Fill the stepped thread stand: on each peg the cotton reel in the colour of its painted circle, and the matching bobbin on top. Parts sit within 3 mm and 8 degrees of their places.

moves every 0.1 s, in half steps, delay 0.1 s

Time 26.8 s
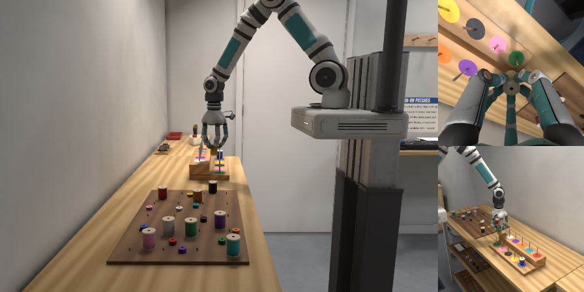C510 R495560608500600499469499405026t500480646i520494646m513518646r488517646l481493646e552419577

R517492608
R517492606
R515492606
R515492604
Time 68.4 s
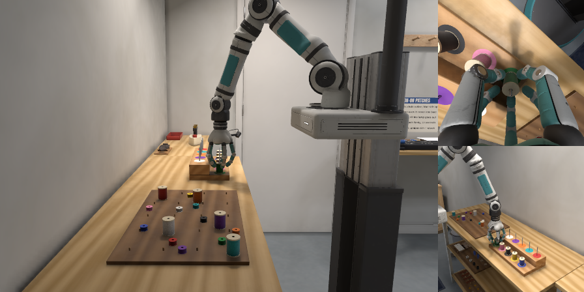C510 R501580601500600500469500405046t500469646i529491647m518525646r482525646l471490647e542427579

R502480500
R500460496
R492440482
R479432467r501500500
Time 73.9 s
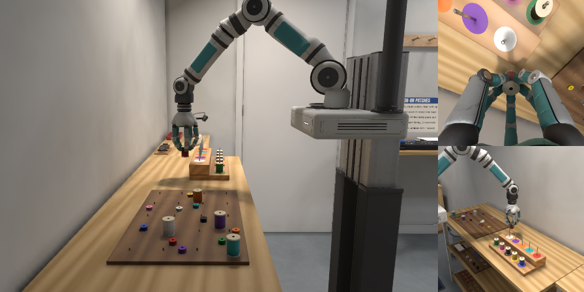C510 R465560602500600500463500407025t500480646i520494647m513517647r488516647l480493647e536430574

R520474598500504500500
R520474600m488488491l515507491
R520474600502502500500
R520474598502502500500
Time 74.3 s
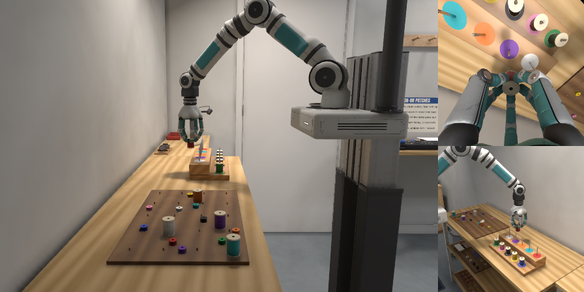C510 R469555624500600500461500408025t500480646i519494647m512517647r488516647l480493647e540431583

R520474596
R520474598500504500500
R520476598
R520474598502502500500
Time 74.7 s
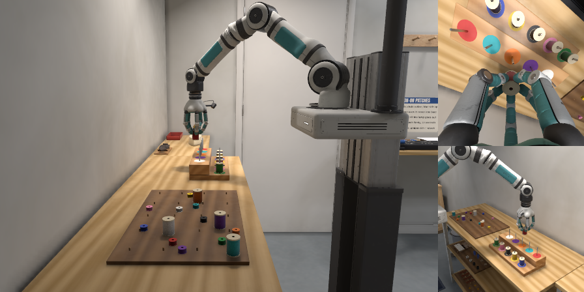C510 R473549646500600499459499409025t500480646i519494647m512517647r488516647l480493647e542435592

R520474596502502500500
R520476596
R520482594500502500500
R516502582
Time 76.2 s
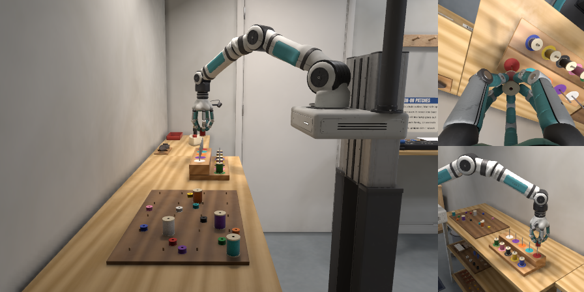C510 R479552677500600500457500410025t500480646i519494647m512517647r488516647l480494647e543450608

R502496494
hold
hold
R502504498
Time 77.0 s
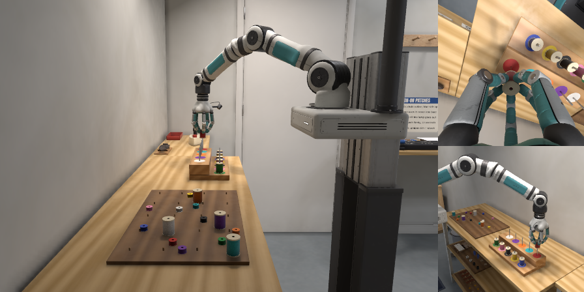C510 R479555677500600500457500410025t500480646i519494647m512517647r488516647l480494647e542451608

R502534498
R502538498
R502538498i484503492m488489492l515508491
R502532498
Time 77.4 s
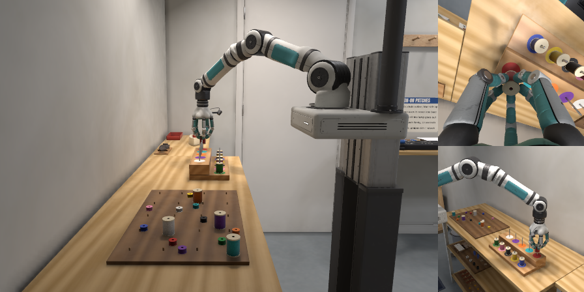C510 R479564677500600500457500410025t500480646i519494647m512517647r488516647l480494647e541456610

R502526496
R502516496
R502508498
hold
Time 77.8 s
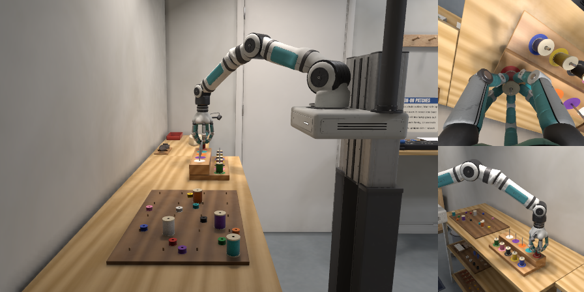C510 R479568677500600500457500410025t500480646i519493647m512517647r488516647l480494647e540458610

R504500498
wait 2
Rt500507497i488503494m490491494r508490494l512505494
Rt500503499i496501498m497497498r503496498l504502498
Rt500499500i501500500m500501500r500501500l499500500
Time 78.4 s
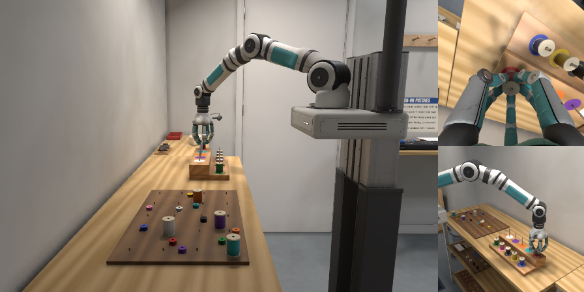C510 R479569677500600500457500410027t500479647i521493647m513518647r488517647l479493647e540458610

hold
Rt500499500m500501500r500500499
Rt500499500i500499500r500500499l499500500
Rt500497500i503499500m501502500r498502500l497499500
Rt500493499i507497499m504506499r495507499l493498499
Rt500492500i509497499m505507499r494508499l492497499
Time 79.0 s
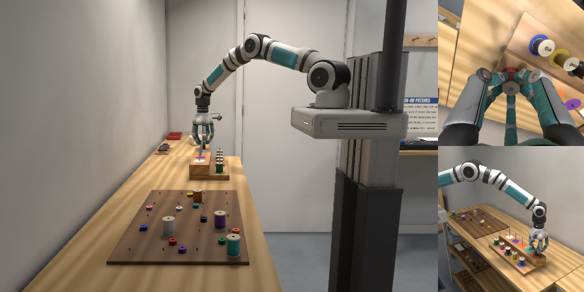C510 R479569677500600500457500410032t500476647i522493647m514519647r486519647l477493647e540458610

Ri506498500m504505499r496506500l495498500
Rr498503500
hold
R502494498
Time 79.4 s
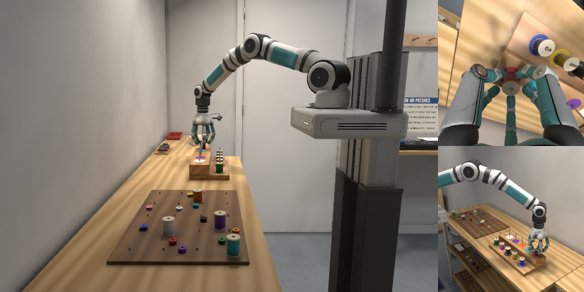C510 R479569677500600500457500410046t500469647i529490647m518525646r482525646l471490647e540458610

R502478498
R502458496
R503438480
R507428458
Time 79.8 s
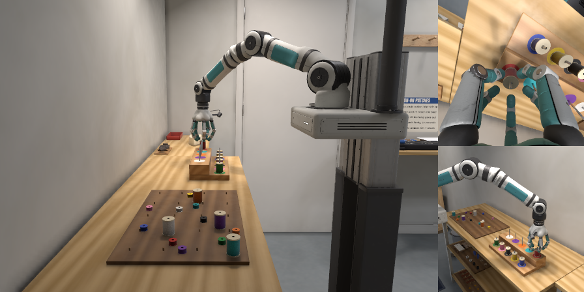C510 R479561675500600500457500410047t500469647i529490647m519525646r482526646l471490647e542452608

R510442428
R512466402
R511488392
R513500390
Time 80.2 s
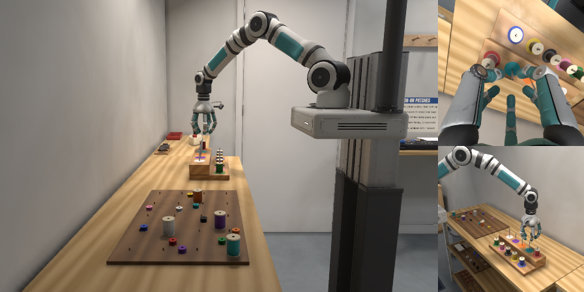C510 R481553656499600501457500410047t500469647i529490647m519525646r482526646l471490647e545436597

R515506390
R515506390
R513506392
R513506392
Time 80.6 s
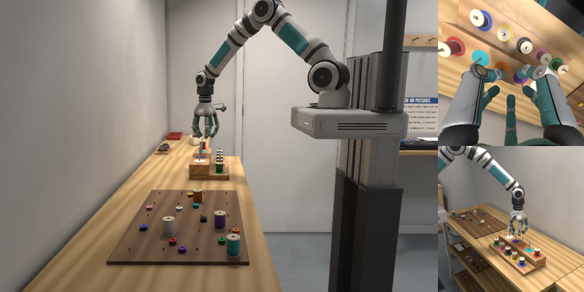C510 R484555631500600501457500410047t500469647i529490647m519525646r482526646l471490647e547426585

R513508390
R513508390
R513506392
R513506392
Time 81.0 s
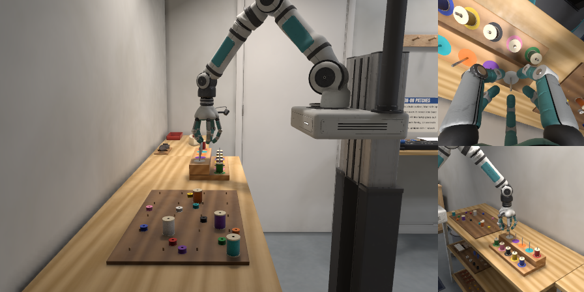C510 R487557607500600501457500410047t500469647i529490647m519525646r482526646l471490647e549420574

R515506392
R515508392
R513508394
R513508394
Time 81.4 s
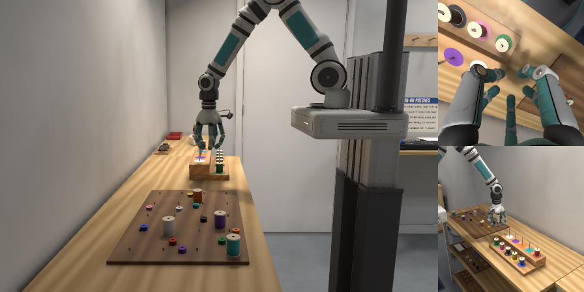C510 R490559582500600501457501410047t500469647i529490647m519525646r481526646l471490647e551416564

R513508392
R513506392
R515506394
R515508394
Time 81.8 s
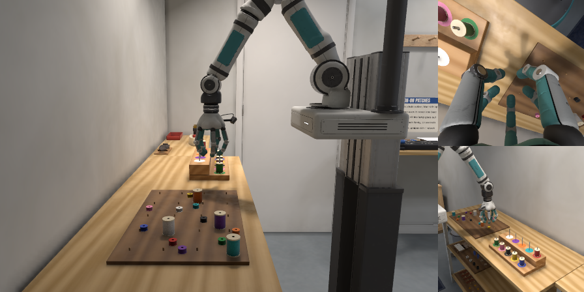C510 R493560558500600501457501410047t500469647i529490647m519525646r481526646l471490647e552414553

R513508394
R513508394
R513508394
R513508394
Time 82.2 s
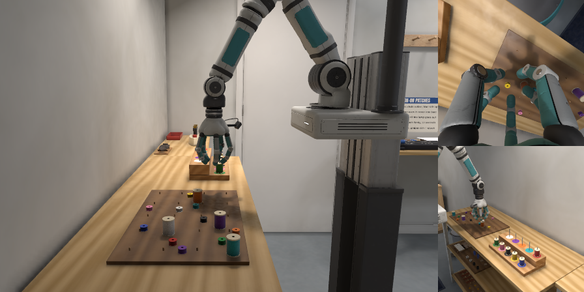C510 R496563534500600501457501410047t500469647i529490647m519525646r481526646l471490647e551415542

R513508394
R513506394
R511506392
R511508392
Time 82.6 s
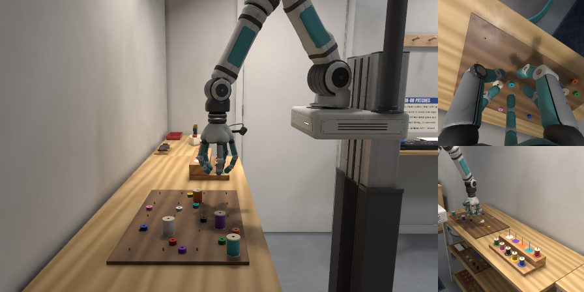C510 R499565509500600501457501410047t500469647i529490647m519525646r481526646l471490647e551417531

R511508394
R513508396
R513506394
R513506394
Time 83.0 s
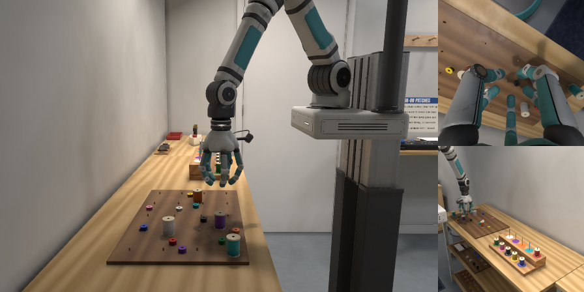C510 R502567485500600501457501410047t500469647i529490647m519525646r481526646l471490647e551421518

R513508394
R513508394
R513506394
R513506394
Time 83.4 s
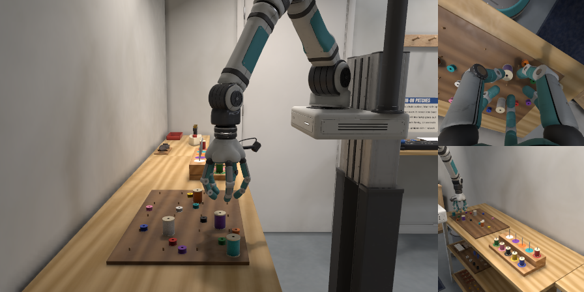C510 R505569460500600501457501410047t500469647i529490647m519525646r481526646l471490647e552428506

R513506396
R513508398
R512514410
R510520428
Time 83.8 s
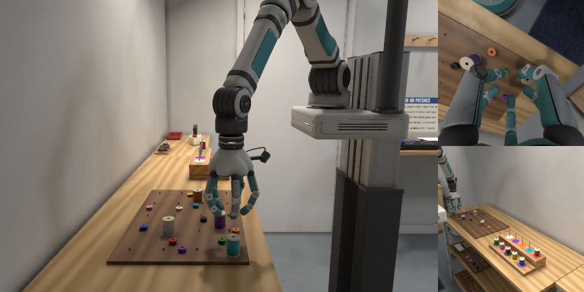C510 R508572437500600501457501410047t500469647i529490647m519525646r481526646l471490647e553437494

R507526456
R504528482
R502516496
hold
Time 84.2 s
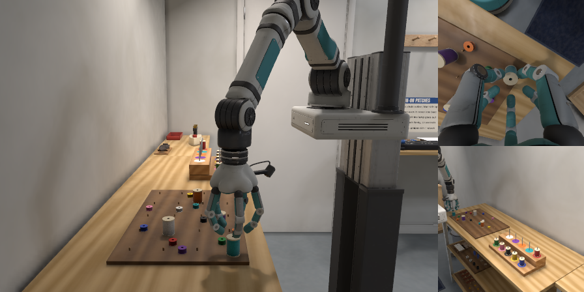C510 R509577431500600501457500410047t500469647i529490647m519525646r481526646l471490647e552443490

hold
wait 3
R502498506
R502498508
hold
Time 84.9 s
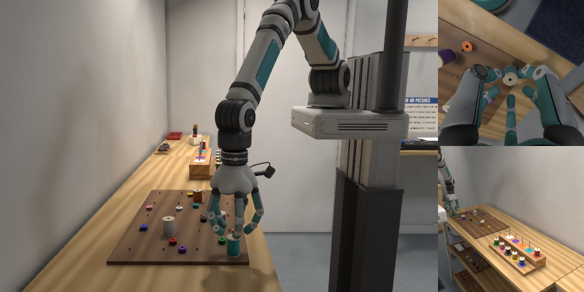C510 R509577431500600500457500410047t500469647i529490647m519525646r481526646l471490647e552442490

hold
R502516502t500501500i499501500l501501500
R504532504t500505500i496502500m498497500r502497500l505502500
R504532504i495502500
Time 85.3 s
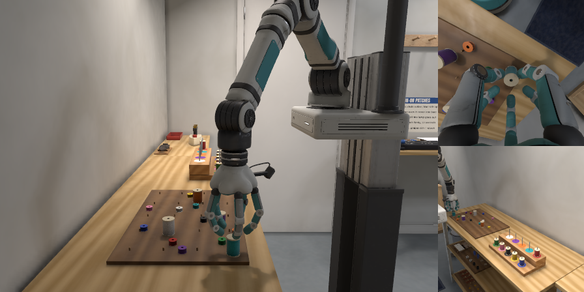C510 R509580432500600500457500410046t500470647i529491647m519525646r482526646l471491647e551445489

R502518500t500505500i495502500m497497500r502497500l505501500
R502508502t500505500i495501500m497497500r503497500l505502500
Rt500505500i495501500m497497500r502497500l505502500
Rt500505500i495502500m498496500r502496500l505502500
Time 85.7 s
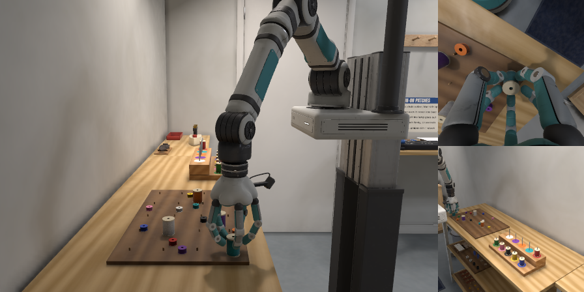C510 R509584432500600500457500410036t500476647i523492647m515522646r484522646l477493647e551446488

Rt500505500i495502500m498496500r502496500l506502500
Rt500505500i494502499m498496500r503496500l506502499
Rt500500499i499500499m501500500l501500499
R502494502t500503498i495501497m497496498r502497498l506501497
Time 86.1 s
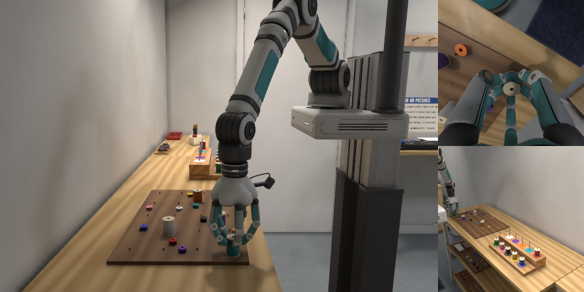C510 R509584432500600500457500410029t500480647i520494648m514520647r486519647l480494648e551446488

R502480502t500507496i489503494m494491495r505493495l511503494
R500460506t500511495i483505492m490487492r508489493l516505492
R499444528t500511495i483506491m490487492r509488493l517506491
R495438552
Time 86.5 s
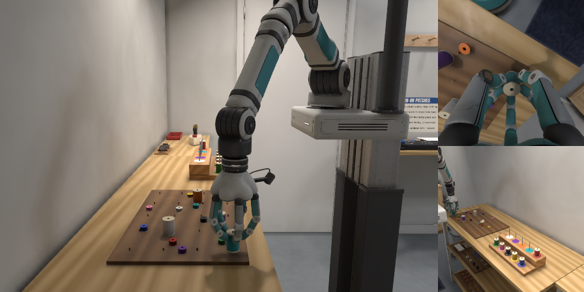C510 R509578433500600500457500410027t500481646i519494647m514519646r487518646l481494647e552440492

R492452578i484504491
R490470596
R491480604
R489484606
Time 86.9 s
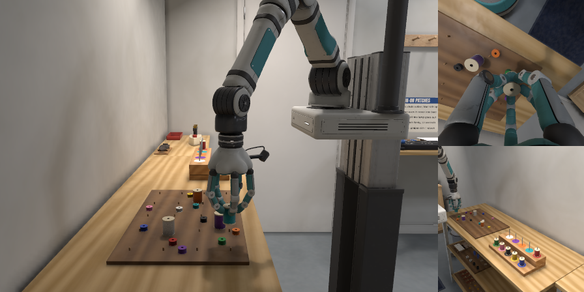C510 R506569451500600500457499410026t500482646i519495647m514519646r487518646l482494647e552429503

R489486608
R491486606
R491486606
R491488606
